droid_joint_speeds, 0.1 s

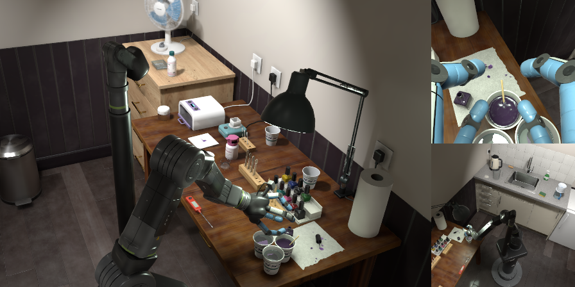R joints -54 23 23 121 76 -53 90, 327 478 171, 82 33 -47, -4 -78 -63, 57, tips 0 -37 147, 36 0 146, 0 36 146, -36 0 146. Camera 457 -700 1171, -26 81 -53, 94 33 4

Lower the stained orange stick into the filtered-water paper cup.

[0.01, -0.31, 0.10, 0.06, 0.33, 0.03, -0.28, 0.59, 0.000, 0.000, 0.000, 0.000, 0.000, 0.000, 0.000, 0.000, 0.000, 0.000, 0.000, 0.000]
